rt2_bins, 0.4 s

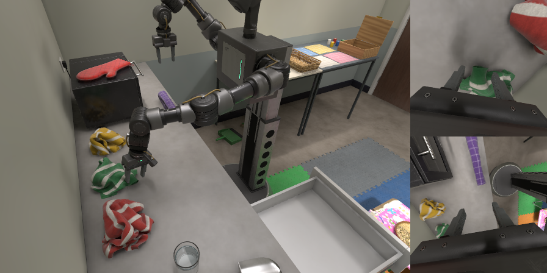R 430 -160 1272, 0 -1 -100, -100 0 0, 60. L 737 255 955, 25 0 -97, 92 30 24, 60. Camera 766 1016 1739, -33 -70 -63, -90 43 0

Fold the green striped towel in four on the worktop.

0 128 128 128 128 128 128 115 132 128 113 128 128 128 115
